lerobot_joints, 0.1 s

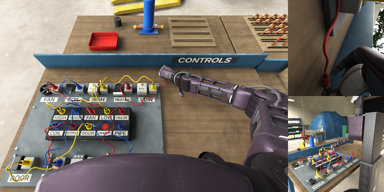R joints 51 43 -89 87 -14 -17 19, 578 -125 24, 78 -16 -60, 21 98 0, 16, tips 12 19 104, 13 59 105, 6 37 62, -8 34 55, -18 33 50. Torso joints 729. Base. Head 0 62. Camera 115 -2 611, 47 0 -88, 0 -100 0
{"j1.pos": 51.4, "j2.pos": 43.0, "j3.pos": -88.9, "j4.pos": 87.1, "j5.pos": -14.0, "j6.pos": -17.2, "j7.pos": 18.5, "grip.pos": 20, "thumb_x.pos": 12.4, "thumb_y.pos": 19.3, "thumb_z.pos": 104.4, "index_x.pos": 12.8, "index_y.pos": 59.2, "index_z.pos": 105.3, "middle_x.pos": 5.6, "middle_y.pos": 36.5, "middle_z.pos": 62.2, "ring_x.pos": -8.5, "ring_y.pos": 34.2, "ring_z.pos": 55.3, "little_x.pos": -18.2, "little_y.pos": 32.7, "little_z.pos": 50.2, "t1.pos": 729.4, "forward.pos": 0.0, "left.pos": 0.0, "turn_left.pos": 0.0, "pan.pos": 0.0, "tilt.pos": 62.1}

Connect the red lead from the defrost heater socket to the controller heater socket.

{"j1.pos": 49.9, "j2.pos": 41.8, "j3.pos": -87.7, "j4.pos": 84.0, "j5.pos": -15.6, "j6.pos": -15.2, "j7.pos": 18.5, "grip.pos": 20, "thumb_x.pos": 12.3, "thumb_y.pos": 18.7, "thumb_z.pos": 104.3, "index_x.pos": 12.8, "index_y.pos": 59.0, "index_z.pos": 105.3, "middle_x.pos": 5.5, "middle_y.pos": 35.7, "middle_z.pos": 61.8, "ring_x.pos": -8.5, "ring_y.pos": 34.3, "ring_z.pos": 54.8, "little_x.pos": -18.0, "little_y.pos": 32.7, "little_z.pos": 50.3, "t1.pos": 729.4, "forward.pos": -0.1, "left.pos": 0.1, "turn_left.pos": 0.0, "pan.pos": 0.1, "tilt.pos": 62.0}
